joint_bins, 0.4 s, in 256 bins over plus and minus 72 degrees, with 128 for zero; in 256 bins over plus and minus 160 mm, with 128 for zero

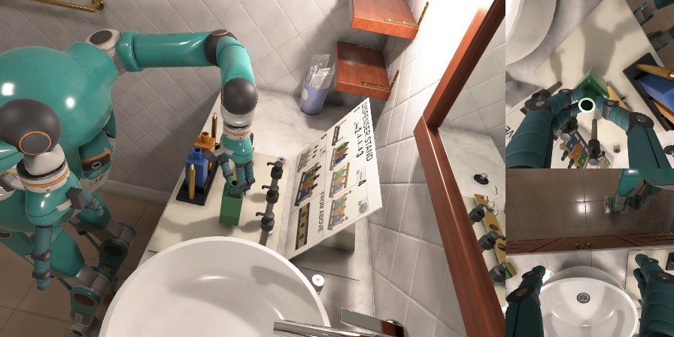R joints 85 121 -27 131 -48 101 137, 283 -337 239, 0 0 -100, 0 100 0, 126, tips 0 -75 146, 12 74 147, -12 74 147. L joints 123 34 -71 82 -80 94 -147, 505 -46 156, 5 -5 -100, -74 67 -7, 11, tips 0 14 143, 12 -14 145, -12 -15 146. Torso joints 412. Base. Camera 583 -647 773, -5 73 -68, 98 18 12

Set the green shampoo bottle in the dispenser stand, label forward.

128 128 127 128 128 128 128 255 128 128 128 128 128 128 128 128 128 130 146 124 145 134 129 192 0 128 128 128 128 128 128 128 128 128 129 128 128 128
